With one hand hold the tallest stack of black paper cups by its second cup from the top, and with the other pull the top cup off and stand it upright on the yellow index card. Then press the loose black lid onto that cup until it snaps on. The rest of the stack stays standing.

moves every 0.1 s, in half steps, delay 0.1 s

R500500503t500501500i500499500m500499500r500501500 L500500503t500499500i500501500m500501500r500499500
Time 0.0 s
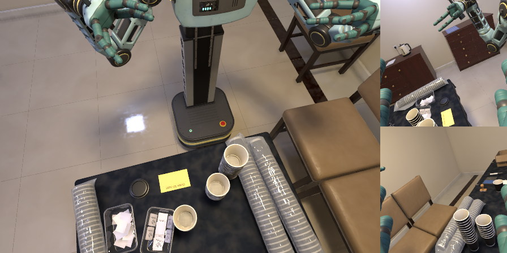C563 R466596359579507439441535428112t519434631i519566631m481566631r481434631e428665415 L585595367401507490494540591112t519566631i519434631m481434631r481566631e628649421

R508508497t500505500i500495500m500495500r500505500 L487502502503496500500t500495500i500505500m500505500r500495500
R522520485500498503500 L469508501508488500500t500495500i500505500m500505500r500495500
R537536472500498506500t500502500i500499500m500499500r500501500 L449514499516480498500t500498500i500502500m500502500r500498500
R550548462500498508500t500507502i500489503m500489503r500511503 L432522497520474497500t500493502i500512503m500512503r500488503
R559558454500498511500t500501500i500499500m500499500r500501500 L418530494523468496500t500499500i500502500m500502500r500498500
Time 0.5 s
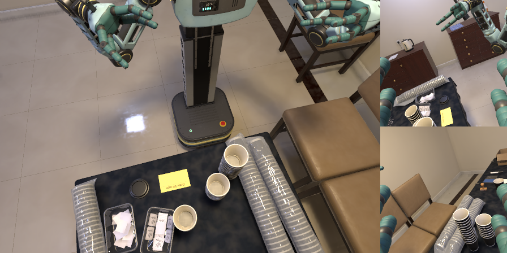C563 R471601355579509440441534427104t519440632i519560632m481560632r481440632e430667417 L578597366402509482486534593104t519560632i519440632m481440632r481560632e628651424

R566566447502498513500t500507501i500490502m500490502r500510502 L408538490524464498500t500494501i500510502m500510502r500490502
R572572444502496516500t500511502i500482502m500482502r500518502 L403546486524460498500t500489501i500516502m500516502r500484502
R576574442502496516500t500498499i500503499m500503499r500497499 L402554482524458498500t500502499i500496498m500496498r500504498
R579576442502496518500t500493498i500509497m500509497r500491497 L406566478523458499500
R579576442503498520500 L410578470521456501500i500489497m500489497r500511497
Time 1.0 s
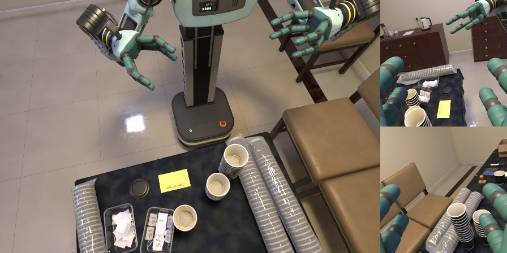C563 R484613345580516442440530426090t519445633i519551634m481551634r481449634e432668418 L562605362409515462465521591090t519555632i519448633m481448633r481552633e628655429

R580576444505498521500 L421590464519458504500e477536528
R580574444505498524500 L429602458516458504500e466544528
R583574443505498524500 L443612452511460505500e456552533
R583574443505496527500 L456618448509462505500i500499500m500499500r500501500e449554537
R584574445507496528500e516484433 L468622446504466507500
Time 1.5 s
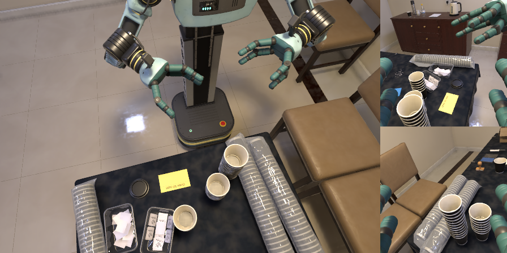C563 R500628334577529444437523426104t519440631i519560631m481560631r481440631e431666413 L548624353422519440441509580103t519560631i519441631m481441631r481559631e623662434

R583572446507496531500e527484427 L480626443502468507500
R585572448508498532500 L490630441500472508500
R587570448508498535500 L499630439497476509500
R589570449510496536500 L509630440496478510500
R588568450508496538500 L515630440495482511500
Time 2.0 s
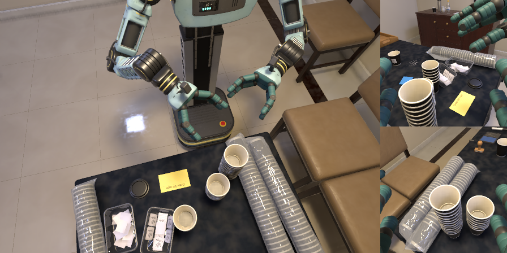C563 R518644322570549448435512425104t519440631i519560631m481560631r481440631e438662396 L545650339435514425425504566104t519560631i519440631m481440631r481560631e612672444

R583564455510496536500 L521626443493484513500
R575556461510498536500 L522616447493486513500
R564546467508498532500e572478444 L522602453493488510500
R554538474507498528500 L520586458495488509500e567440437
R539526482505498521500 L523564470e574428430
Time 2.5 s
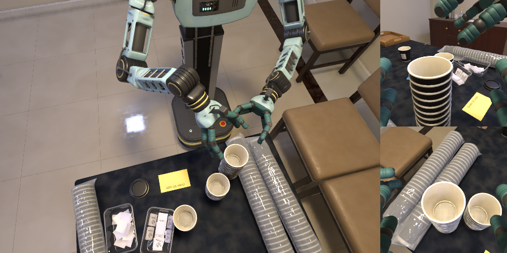C563 R532656314558567453436502424104t519440631i519560631m481560631r481440631e452658384 L548671329440504420420500560104t519560631i519440631m481440631r481560631e617669441

R522514491 L523540481
L518520492500496500500
hold
hold
hold
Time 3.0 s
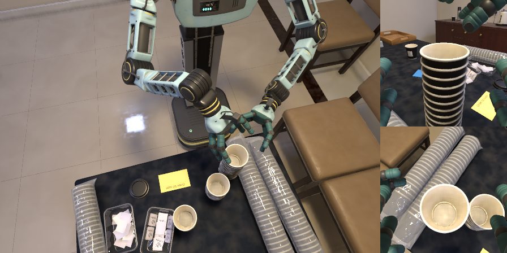C563 R535658313554571455436500423104t519440631i519560631m481560631r481440631e455657382 L551677326443503418418500557104t519560631i519440631m481440631r481560631e624662435

hold
hold
hold
L497496506
hold
hold
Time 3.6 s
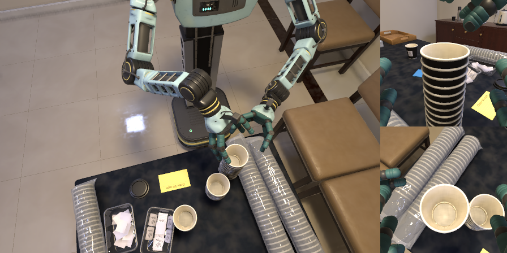C563 R535658313554571455436500423104t519440631i519560631m481560631r481440631e455657382 L551677326443504418418500557104t519560631i519440631m481440631r481560631e624662435

hold
hold
R507514496t500505500i500494500m500494500r500506500 L487504485t500495500i500506500m500506500r500494500
R512528490 L475512468
R519542485t500505500 L462522450t500499500i500502500m500502500r500498500
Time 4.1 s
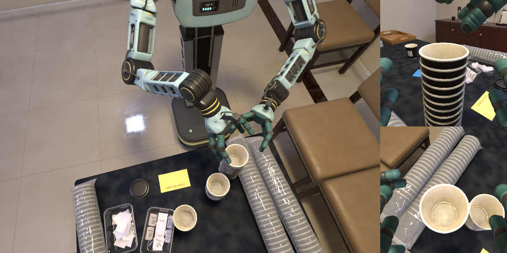C563 R536659312554571455436500423099t519443631i519557631m481557631r481443631e455657382 L550677325443504418418500557098t519557631i519443631m481443631r481557631e623663435

R519548482t500504501i500494501m500494501r500506501 L456526442t500496500i500507501m500507501r500493501
R519546482t500501500i500499500m500499500r500501500 L457526443t500499500i500501500m500501500r500499500
R518542487 L460522449t500496501i500506501m500506501r500494501
R515534490 L469518460t500501500i500499500m500499500r500501500
R511524494t500504500i500495500m500495500r500505500 L476512470t500495500i500504500m500504500r500496500
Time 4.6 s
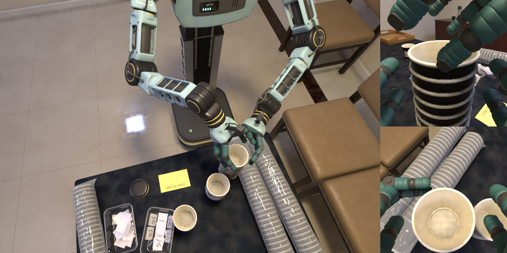C563 R540668309554571455436500423091t519446631i519553631m481553631r481447631e458658382 L542682314443503418418500557089t519553632i519448632m481448632r481552632e617659421

R507516496t500505500i500495500m500495500r500505500 L485508481t500491499
R504510498t500505500i500495500m500495500r500505500 L491504489t500496499
Rt500505500i500495500m500495500r500505500 Lt500496500i500504500m500504500r500496500
Rt500501500i500498500m500498500r500502500 Lt500497501i500504500m500504500
Rt500505500i500493500m500493500r500507500 Lt500497501i500504500m500504500r500496500
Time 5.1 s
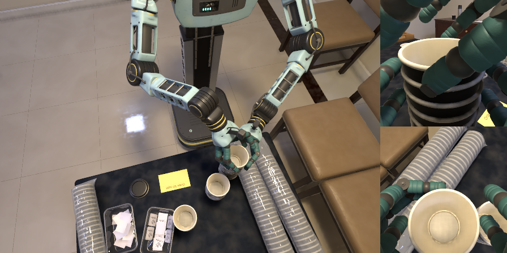C563 R541671307554571455436500423079t519453631i519547631m481547631r481453631e459658382 L540684310443504418418500557078t519547631i519452631m481452631r481548631e613658416

Rt500508500i500488500m500487500r500513500 Lt500498500i500502500m500501500r500499500
Rt500509500i500486500m500485500r500515500 Lt500495499i500507500m500506500r500494500
Rt500498500i500503500m500499500r500501500 Lt500491499i500513500m500511500r500489500
Rt500495500 Lt500490500i500515500m500512500r500488500
Rm500499500 Lt500492500i500514500m500510500r500490500
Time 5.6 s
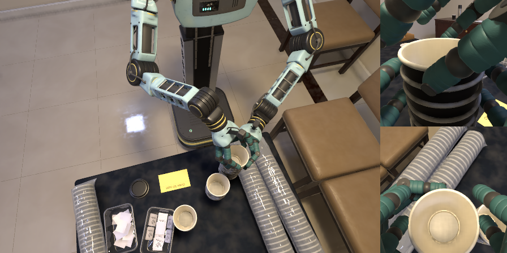C563 R541671307554571455436500423065t519458631i519539631m481546631r481454631e459658382 L540684310443504418418500557075t519544631i519453631m481456631r481544631e612658416

R499498504 Lt500494500i500510500m500506500r500494500
Rm500497500 Lt500495500i500508500m500504500r500496500
Rr500502500 L502498504t500496500i500506500m500503500r500498500
Rr500503500 Lt500497500m500502500r500498500
R500498503m500497500 Li500505500r500498500
Li500506500m500502500r500498500
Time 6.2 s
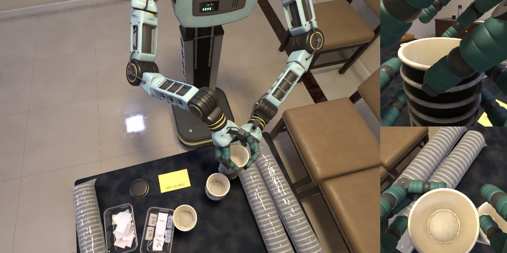C563 R541671308554571455436500423074t519455631i519545631m481546631r481453631e459658382 L540684310443504418418500557076t519545631i519453631m481456631r481544631e613658416

Rm500496501 Lt500496501i500506501
Rr500504501 Lr500497500
R500494503 Li500507500m500503500
R500488503 Lt500493500i500510500m500507500r500493500
R500478503m500495500r500505500 Lt500491500i500514500m500510500r500490500
R500466503 Lr500490500
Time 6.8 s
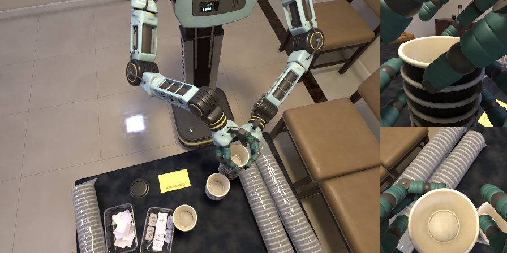C563 R541670308554571455436500423074t519455631i519545631m481546631r481454631e459658382 L540684310443504418418500557075t519545631i519453631m481457631r481544631e613658416

R500454503 Lt500492500i500512500m500508500r500491500
R500444503r500505500e512484484 Lt500493500i500511500m500507500r500493500
R500434503 Lt500494500i500510500m500506500r500494500
R500424503m500495500 Li500509500m500505500r500495500
R500418503r500506500 Lt500495500i500508500m500504500r500496500
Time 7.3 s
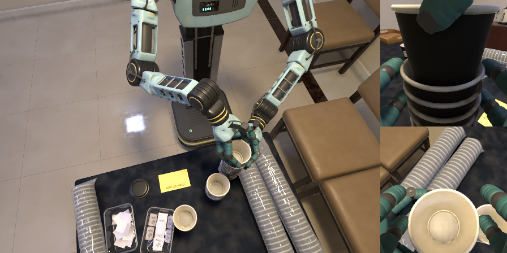C563 R541660308554571454436500423074t519455631i519545631m481546631r481454631e460656380 L540684310443504418418500557075t519545631i519453631m481456631r481544631e613658416

R500418503
R500432503m500494500 Li500508501
hold
Rr500506500 Lm500504500
Li500509500
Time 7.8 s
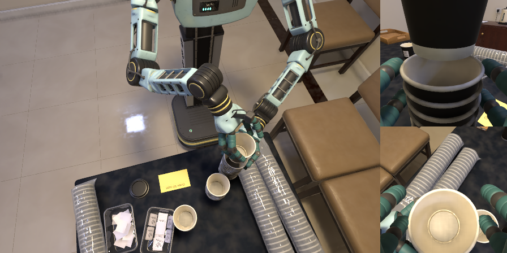C563 R541648308554571455436500423074t519455631i519545631m481546631r481454631e462650375 L540684310443504418418500557076t519544631i519453631m481456631r481544631e613658416

hold
Rm500493500r500507500 Li500510500m500505500r500495500
hold
Li500508500
R483498501500504500500 Lt500498500i500504500m500502500r500498500
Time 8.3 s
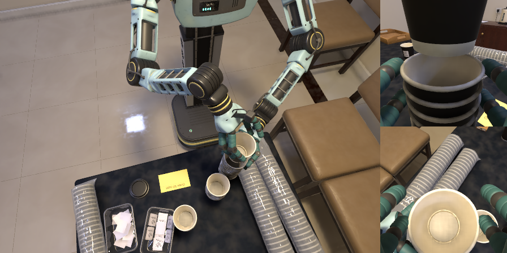C563 R541647308554571455436500423074t519455631i519545631m481546631r481454631e462649375 L540684310443504418418500557075t519545631i519453631m481456631r481544631e613658416

R459500500500508500500e480510509 Lt500501500i500499500m500499500r500501500
R428502498500514500500e461516518 Lt500502500i500498500m500497500r500503500
R402506496500518500500e444518524 Lt500504500i500496500m500496500r500504500
R382514494500522500500r500508500e432518532 Lt500512500i500488500m500488500r500512500
R372524493500524500500m500492500e424520541 Lt500519500i500483500m500480500r500520500
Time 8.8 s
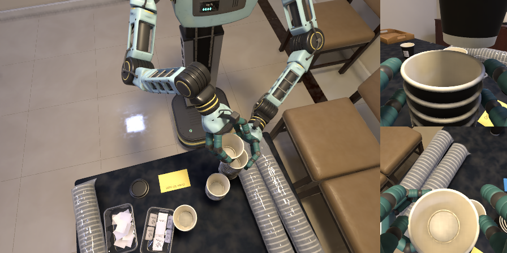C563 R530648307551571451430500428074t519455631i519545631m481546631r481454631e457651377 L540684310443504418418500557083t519548631i519450631m481453631r481547631e613658416

R372542493500524500500e424522549
R377562494500524500500e425524556
R389582495501520501500e433528563
R402598496501518501500e443528567
R415610497500516503500r500508500e453528568
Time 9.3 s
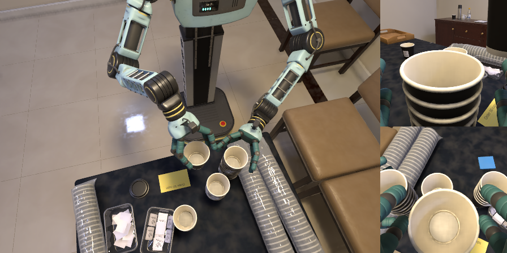C563 R506659305543570444420501440074t519455631i519545631m481546631r481454631e442656387 L540684310443504418418500557112t519566631i519434631m481434631r481566631e613657416

R422618498499516501500e461526565 L500498503
R428622498499516501500e469526562 L507496512
R432626499500516500500e479524557 L518496528
R441626499500514500500m500491499r500509500e490524551 L534492548
R452628502500512500500 L546488568
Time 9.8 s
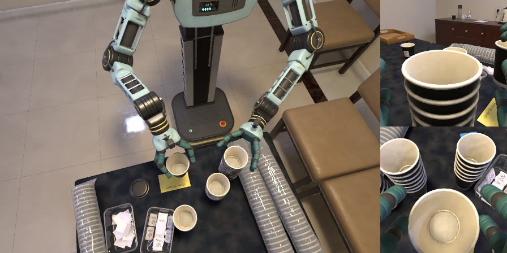C563 R491682303537571440414501448074t519455631i519545631m481546631r481454631e433661400 L541683312443504418418500557112t519566631i519433631m481434631r481566631e614658417

R465622503499510501500 L556478580
R476612502500508503500m500491500 L562468588
R486594503500508503500 L559464586
R492576503 L552462576
R497552503m500491501 L536470558
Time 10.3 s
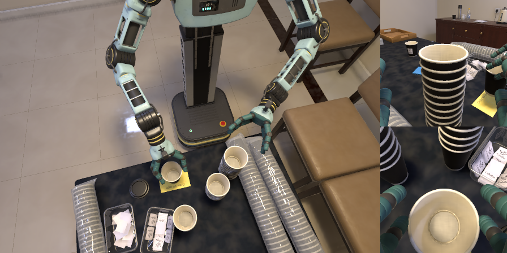C563 R484704303533571437411500454074t519455631i519545631m481545630r481454631e434665407 L552679328443504418418500557112t519566631i519434631m481434631r481566631e625661433

R499530501 L520480535
hold
Rr500510500
L499496504
R500498503
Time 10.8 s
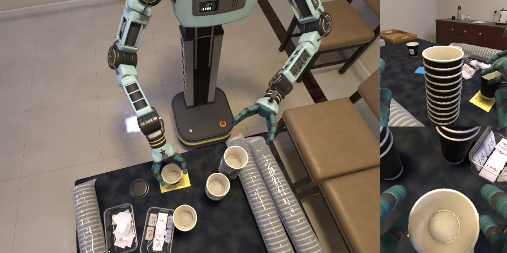C563 R484710303532571437411500455074t519455631i519545631m481546631r481454631e435667407 L556676333443504418418500557112t519566631i519434631m481434631r481566631e629660441

Rm500490501
hold
hold
R501508501m500490500
R500518500
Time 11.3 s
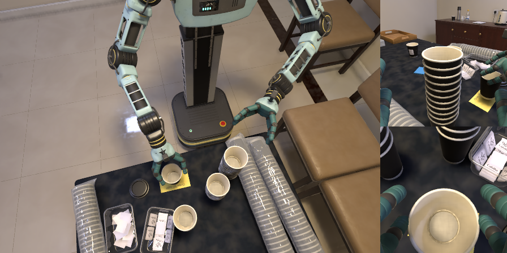C563 R484710303532571437411500455074t519455631i519545631m481546631r481455631e435667407 L556676333443504418418500557112t519566631i519434631m481434631r481566631e629660441

R500524500
R500520500t500494500i500507500m500496501r500504501
R501514501t500490500i500510500m500502501r500498501
Rm500504501r500497502
Rm500504501r500496501
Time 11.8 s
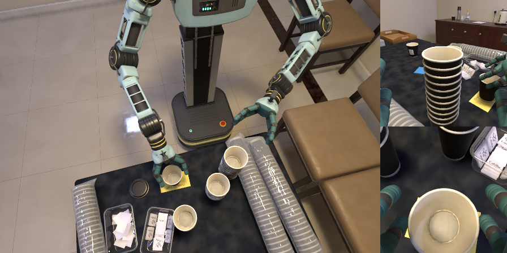C563 R484714302532571437411500455090t519446631i519553631m481548632r481452632e436667407 L556676333443504418418500557112t519566631i519434631m481434631r481566631e629660441

Rm500506500r500494500
R500498503m500505499r500494499
Rm500504499
Rm500503499
hold
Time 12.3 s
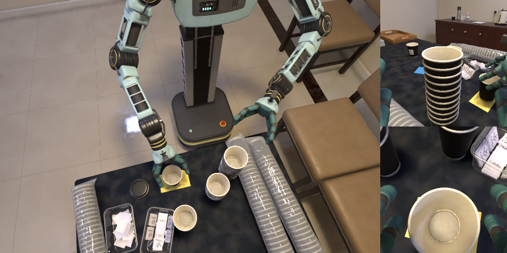C563 R484714303532571437411500455093t519445631i519554631m481555631r481446632e436667407 L556676333443504418418500557112t519566631i519434631m481434631r481566631e629660441

hold
R500480503t500498500i500503500m500502500r500497500
R497462500499502499500e497498500
R480450498499506499500e489494500
R459452491500510500500e483490501
R426468485500516500500e477486501
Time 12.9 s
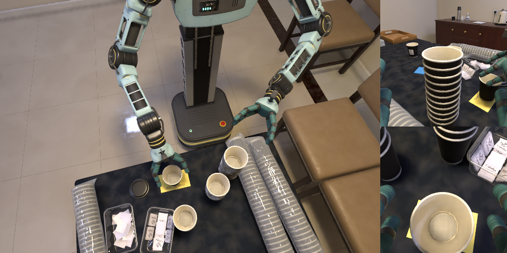C563 R483709302531570436410500456098t519443631i519557631m481557631r481443631e435667408 L556676333443504418418500557112t519566631i519434631m481434631r481566631e629660441

R399482476500520500500e475484501
R380496473500526500500e477484501
R372504470500528500500e479486499
R373516472500530500500e487490496
R383532476499528501500
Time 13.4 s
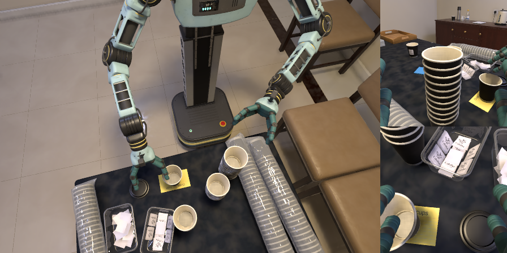C563 R462707297522571433405501470098t519443631i519557631m481557631r481443631e431664408 L556676333443504418418500557112t519566631i519434631m481434631r481566631e629660441

R412554480499522501500
R440570488
R469574495
R487566499
R496544502
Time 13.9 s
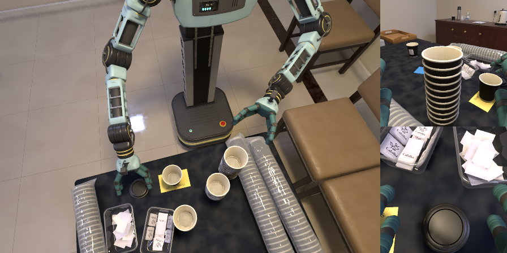C563 R447718293514570430402500481098t519443631i519557631m481557631r481443631e431664406 L555676333443504418418500557112t519566631i519434631m481434631r481566631e629660441

hold
hold
hold
hold
R501516501t500505500i500496500m500496500r500504500
R503532503
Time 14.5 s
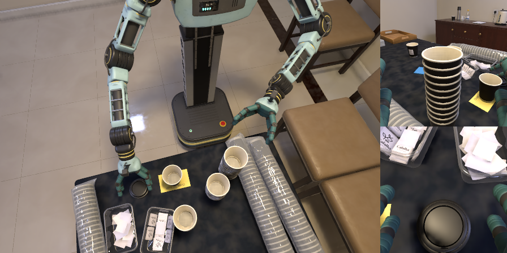C563 R447722293513570430402500481098t519443631i519557631m481557631r481443631e433664405 L555676333443504418418500557112t519566631i519434631m481434631r481566631e629660441

R503546503i500496500m500496500
R503546503t500503500i500496500m500496500r500504500
R500542503i500496500
R500532503t500503500i500496500m500496500r500503500
R500520503t500507501i500491501m500491501r500509501
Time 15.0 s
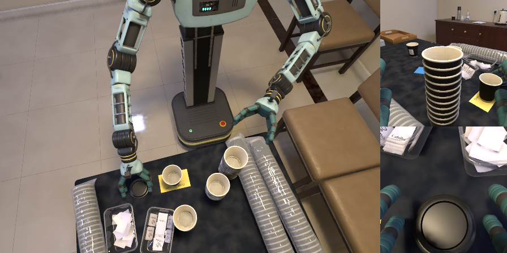C563 R447730293514570430402500481086t519449631i519552631m481551631r481448632e436665404 L556676333443504418418500557112t519566631i519434631m481434631r481566631e629660441

R500512503t500510500i500491500m500491500r500509500
Rt500509500i500490500m500491500r500510500
Rt500499500i500499500m500499500r500500499
R501500501t500500499i500496500m500494500r500505500
Rt500500499
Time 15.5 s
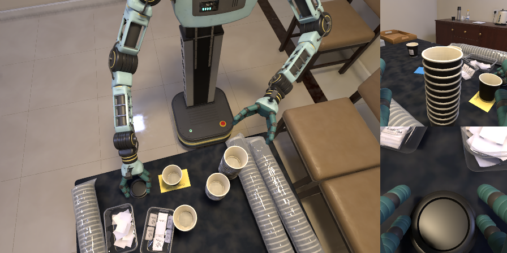C563 R447733293513570430402500481067t519459632i519541632m481544632r481455632e437665403 L556676333443504418418500557112t519566631i519434631m481434631r481566631e629660441

Rt500505500i500493500m500490500r500510500
Ri500494499
Rt500506500i500493499m500488499r500511499
Rt500507499i500492499m500487499r500513499
Rt500499500i500504500m500497499r500504500
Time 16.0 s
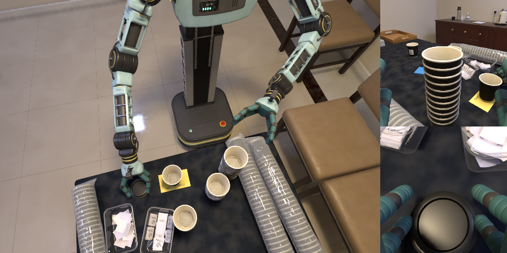C563 R447733293513570430402500481056t519462631i519535631m481541632r481458631e437665402 L556676333443504418418500557112t519566631i519434631m481434631r481566631e629660441

Rt500496500r500504500
Rr500505500
Rm500496500r500506500
Rm500495500
Ri500501500r500507500
Rm500494500
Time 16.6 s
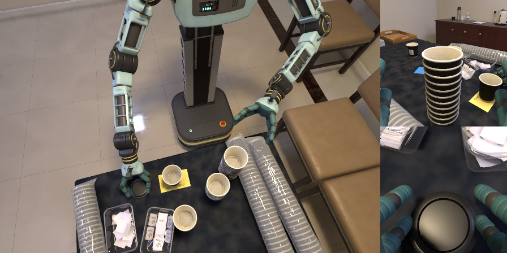C563 R447733293514570430402500481061t519461631i519539631m481542631r481458631e437665402 L556676333443504418418500557112t519566631i519434631m481434631r481566631e629660441

Rm500493500r500508500
hold
Rm500492500r500508500
R500494503r500509500
R503482503m500491500
R504464504r500510499
R509444505500500500500m500490500e486500517
R510426507e481498520
R516408507m500489500r500510500e478494521
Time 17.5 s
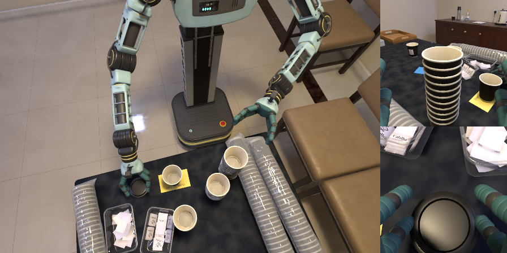C563 R448726293513571431402500481061t519461631i519539631m481542631r481459631e435665405 L555676333443504418418500557112t519566631i519434631m481434631r481566631e629660441

R526396508500498500500e475492518
R543390513m500488500r500511500e479494516
R566398520496490499500m500488500e484496518
R589420528491480497500
R609446533487472496500m500487499r500512499
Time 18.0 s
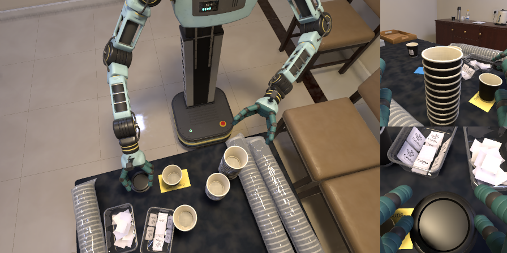C563 R457707296516570430403500477062t519461631i519539631m481541631r481459631e430664409 L555676333443504418418500557112t519566631i519434631m481434631r481566631e629660441

R617472536486468495500
R613488534486468495500r500513499
R596498529489470495500m500487499
R577504526490476496500m500486499r500514499
R559512519493484496500
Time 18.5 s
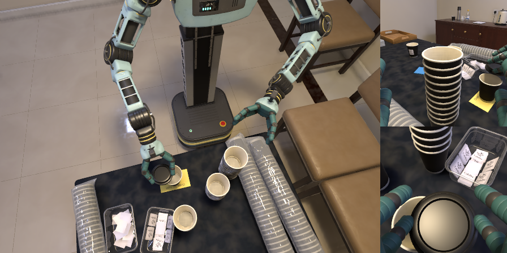C563 R476703302531564429408500460062t519461631i519539631m481541631r481459631e431666412 L556676333443504418418500557112t519566631i519434631m481434631r481566631e629660441

R543516516
R526512510m500485499r500515499
hold
Rm500485498r500515498
Rr500516498
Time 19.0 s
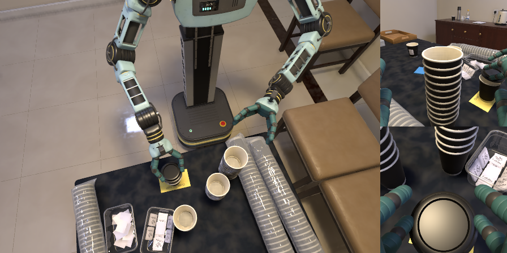C563 R483706304535561429411500455062t519461631i519539631m481541631r481459631e433667413 L556676333443504418418500557112t519566631i519434631m481434631r481566631e629660441

Rm500484498
hold
R500500500r500516498
R500504500m500483498
R500508500r500517498
R501510501
R501512501m500482498e510506501
R501512501e510506501
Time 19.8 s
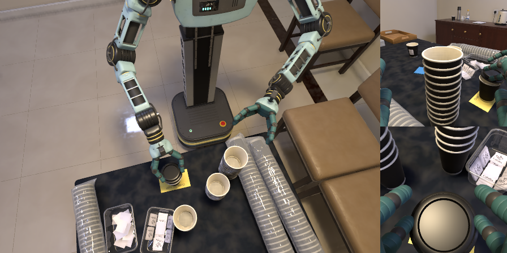C563 R483707304535561429411500455062t519461631i519539631m481541631r481460631e433667413 L556676333443504418418500557112t519566631i519434631m481434631r481566631e629660441

Rr500518498e510506498
R501506499m500481498
R504502496501500501500
R504500493m500481497
R504500493504500501500r500519498
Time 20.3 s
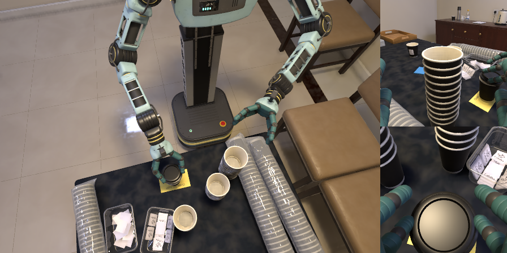C563 R484709303535561429411500455062t519461631i519539631m481541631r481460631e434668412 L556676333443504418418500557112t519566631i519434631m481434631r481566631e629660441

R503502494506500503500m500480497
R504502496507500504500
R504502496509500505500
R504502496510500504500m500480497r500520497
R504502496510500504500
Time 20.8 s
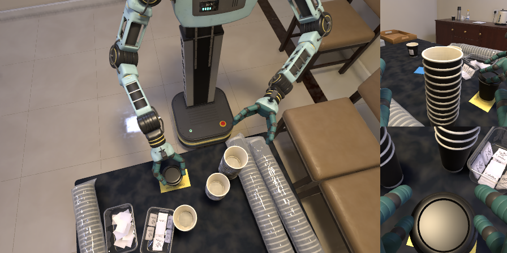C563 R484709302534565432411500455062t519461631i519539631m481540631r481460631e436668410 L556676333443504418418500557112t519566631i519434631m481434631r481566631e629660441

R504502496509500503500m500479497
R503504497509500505500
R503504497507500504500r500521497
hold
Rm500478497
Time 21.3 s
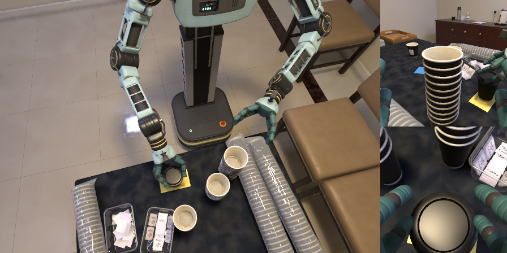C563 R485710301532570436411500455062t519461631i519539631m481540631r481460631e437667406 L556676333443504418418500557112t519566631i519434631m481434631r481566631e629660441

hold
Rr500522497
hold
Rm500477497
R499502501
R500508500r500523497
R501514499
R501518499m500476497
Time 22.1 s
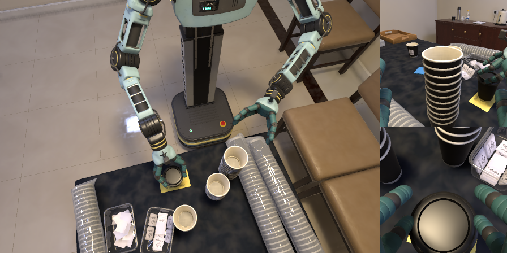C563 R485711300532571437411500455062t519461631i519539631m481540631r481460631e438667406 L556676333443504418418500557112t519566631i519434631m481434631r481566631e629660441

R501522499
R501524499r500524496
R501526499
R501526499
Rm500475496
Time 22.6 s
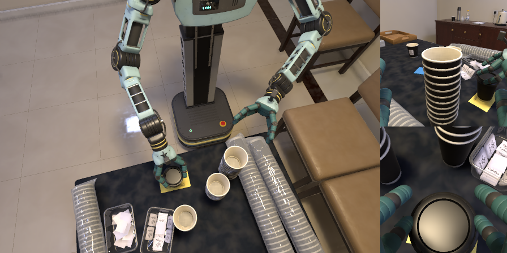C563 R485711300532570436411500455062t519461631i519539631m481541631r481460631e438667405 L556676334443503418418500557112t519566631i519434631m481434631r481566631e629660441

Rr500525497
R500522497
R500514500m500474496
R500506500
R499498501m500473496
R499492501r500526497
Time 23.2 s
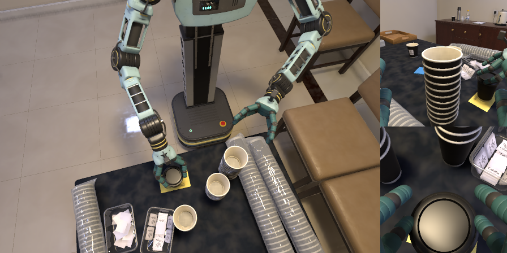C563 R485711300532571437411500455062t519461631i519539631m481541631r481460631e438667405 L556676333443504418418500557112t519566631i519434631m481434631r481566631e629660441

R499484504
R499482504m500473496r500526497
hold
Rm500473496r500527496
hold
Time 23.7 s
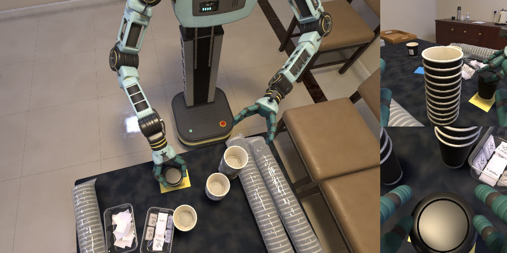C563 R485709300532571437411500455062t519461631i519539631m481540631r481459631e437667406 L556676333443504418418500557112t519566631i519434631m481434631r481566631e629660441

Rm500473496
Rr500528496
hold
R501500501m500472496r500528495
R501508501r500528495
R501512501
R500512503m500472495r500529495
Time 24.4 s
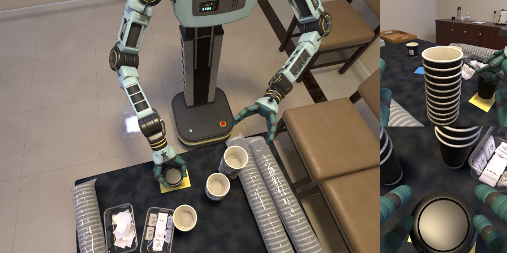C563 R485709300532571437411500455062t519461631i519539631m481540632r481460632e437667405 L556676333443504418418500557112t519566631i519434631m481434631r481566631e629660441

Rt500489500i500512500m500483499r500518499
R500504503t500487500i500514500m500487500r500514500
Ri500511500m500489501r500512501
Rm500491501r500510501
Rm500493501r500507501
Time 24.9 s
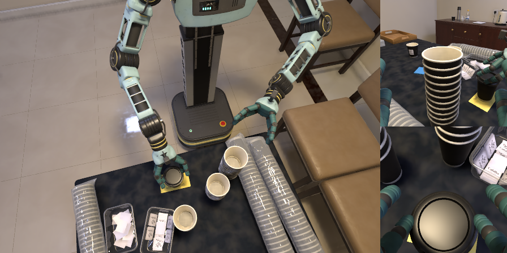C563 R485711301532571437411500455086t519449631i519551631m481541633r481459632e437667406 L556676333443504418418500557112t519566631i519434631m481434631r481566631e629660441

Rm500495500r500505500
Rm500497500r500503500
Rm500499500r500501500
Rm500501500r500499500
Rm500503499r500497499
Rm500505499r500496499
Rm500506499r500494499
Rm500507499r500493499
Rm500507499r500493499
Rr500494499
